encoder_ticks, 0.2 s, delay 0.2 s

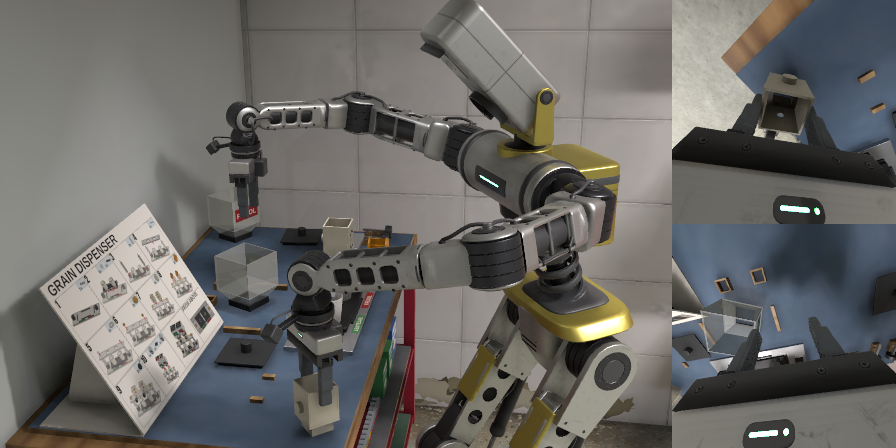R joints 104 63 -99 74 -85 96 -139, 486 -440 978, 0 0 -100, -50 -86 0, 66. L joints 95 34 -106 78 -83 78 -128, 528 199 872, 0 0 -100, 17 -99 0, 55. Torso joints 368. Base. Camera 874 1405 1628, -29 -89 -35, -95 32 -3
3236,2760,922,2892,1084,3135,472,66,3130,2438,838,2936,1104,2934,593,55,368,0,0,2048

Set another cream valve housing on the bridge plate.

3236,2759,922,2891,1085,3135,472,66,3181,2446,864,2943,1131,2995,591,45,368,0,0,2048
